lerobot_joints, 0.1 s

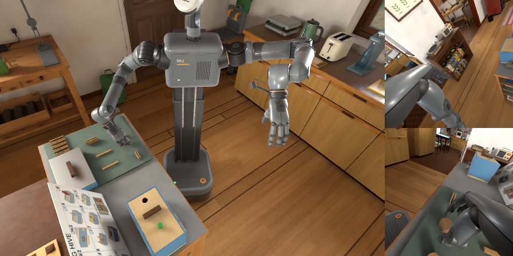R joints -47 34 20 119 83 -68 -46, 221 -391 41, -20 28 -94, 87 49 -4, 27, tips 17 17 124, 26 76 125, 6 44 75, -13 40 67. L joints 78 93 -60 106 -94 69 -144, 558 252 443, 0 0 -100, -100 0 0, 96, tips 17 13 122, 29 -106 123, 6 -107 125, -18 -107 121. Torso joints 822. Base. Camera 1123 -123 1088, -68 9 -73, 9 99 3
{"right_j1.pos": -46.9, "right_j2.pos": 33.6, "right_j3.pos": 20.5, "right_j4.pos": 118.7, "right_j5.pos": 82.7, "right_j6.pos": -68.4, "right_j7.pos": -46.0, "right_grip.pos": 28, "right_thumb_x.pos": 16.7, "right_thumb_y.pos": 16.5, "right_thumb_z.pos": 123.8, "right_index_x.pos": 26.1, "right_index_y.pos": 75.7, "right_index_z.pos": 125.3, "right_middle_x.pos": 5.6, "right_middle_y.pos": 44.0, "right_middle_z.pos": 74.8, "right_ring_x.pos": -13.1, "right_ring_y.pos": 40.1, "right_ring_z.pos": 66.6, "left_j1.pos": 78.0, "left_j2.pos": 92.9, "left_j3.pos": -60.0, "left_j4.pos": 106.3, "left_j5.pos": -93.7, "left_j6.pos": 68.6, "left_j7.pos": -143.8, "left_grip.pos": 100, "left_thumb_x.pos": 16.9, "left_thumb_y.pos": 12.6, "left_thumb_z.pos": 122.0, "left_index_x.pos": 29.1, "left_index_y.pos": -106.0, "left_index_z.pos": 123.5, "left_middle_x.pos": 5.6, "left_middle_y.pos": -106.9, "left_middle_z.pos": 124.6, "left_ring_x.pos": -18.0, "left_ring_y.pos": -107.0, "left_ring_z.pos": 121.0, "t1.pos": 821.5, "forward.pos": 0.0, "left.pos": 0.0, "turn_left.pos": 0.0}

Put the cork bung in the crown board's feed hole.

{"right_j1.pos": -46.4, "right_j2.pos": 33.4, "right_j3.pos": 19.9, "right_j4.pos": 117.8, "right_j5.pos": 82.4, "right_j6.pos": -67.9, "right_j7.pos": -46.5, "right_grip.pos": 28, "right_thumb_x.pos": 16.3, "right_thumb_y.pos": 15.7, "right_thumb_z.pos": 123.8, "right_index_x.pos": 26.2, "right_index_y.pos": 75.7, "right_index_z.pos": 125.3, "right_middle_x.pos": 5.6, "right_middle_y.pos": 44.0, "right_middle_z.pos": 74.9, "right_ring_x.pos": -13.2, "right_ring_y.pos": 40.1, "right_ring_z.pos": 66.7, "left_j1.pos": 78.0, "left_j2.pos": 92.8, "left_j3.pos": -60.0, "left_j4.pos": 106.3, "left_j5.pos": -93.7, "left_j6.pos": 68.6, "left_j7.pos": -143.8, "left_grip.pos": 100, "left_thumb_x.pos": 16.8, "left_thumb_y.pos": 12.6, "left_thumb_z.pos": 122.0, "left_index_x.pos": 29.1, "left_index_y.pos": -106.0, "left_index_z.pos": 123.5, "left_middle_x.pos": 5.6, "left_middle_y.pos": -106.9, "left_middle_z.pos": 124.6, "left_ring_x.pos": -18.0, "left_ring_y.pos": -107.0, "left_ring_z.pos": 121.0, "t1.pos": 821.6, "forward.pos": 0.0, "left.pos": 0.0, "turn_left.pos": 0.0}
